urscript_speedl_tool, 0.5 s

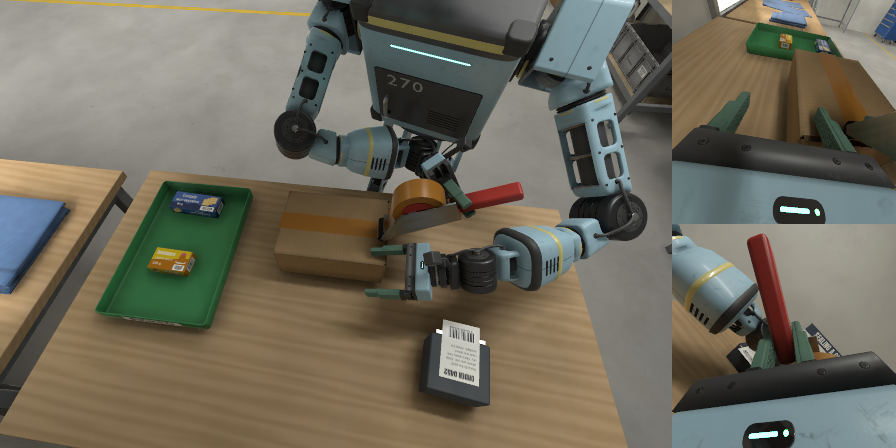R 255 521 369, 26 -24 -94, -51 -86 7, 23. L 74 640 282, -93 33 14, 17 5 98, 90. Base. Camera 1520, -1 84 54, 100 1 0

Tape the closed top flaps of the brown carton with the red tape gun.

speedl(in_tool([0.021, -0.011, 0.003, -0.01, 0.00, 0.04]), a=5) # right
rq_move(255) # right
speedl(in_tool([0.000, 0.000, 0.000, 0.00, 0.00, 0.00]), a=5) # left
rq_move(46) # left
set_base([0.000, 0.000, 0.000])
